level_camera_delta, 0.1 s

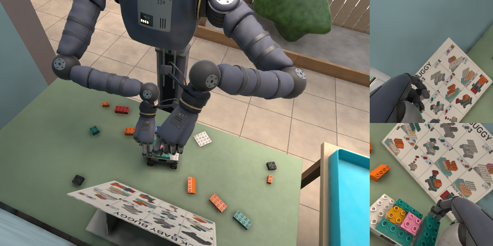R -78 791 454, 0 100 0, -11 0 -99, 58, tips 15 11 124, 24 84 125, 6 84 125, -10 43 56, -22 41 51. L -1 550 319, 0 100 0, 60 0 80, 24, tips 17 -20 106, 17 -74 108, 6 -43 74, -10 -41 66, -21 -39 60. Base. Camera 883, 6 81 59, 100 -8 0

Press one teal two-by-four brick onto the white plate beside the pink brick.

R499500500499500499485t501520497i499489499m500488498r500500500l501499501 L500500500500500500501t500500500i500500500m500500500r500500500l500500500 B500500500
